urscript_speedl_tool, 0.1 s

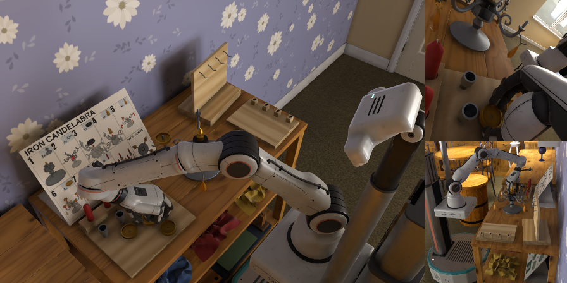R -197 1123 730, 0 100 -1, 95 0 32, 46, tips 21 32 176, 34 100 178, 9 99 178, -14 57 86, -30 57 78. Base. Camera 1154, 1 72 69, 100 -1 0

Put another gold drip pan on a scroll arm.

speedl(in_tool([0.006, 0.010, -0.018, 0.00, 0.00, 0.00]), a=5)
rq_move(196)
set_thumb([0.000, 0.000, 0.000])
set_index([0.000, 0.000, 0.000])
set_middle([0.000, 0.000, 0.000])
set_ring([0.008, 0.000, -0.012])
set_little([0.000, 0.004, -0.010])
set_base([0.000, 0.000, 0.00])
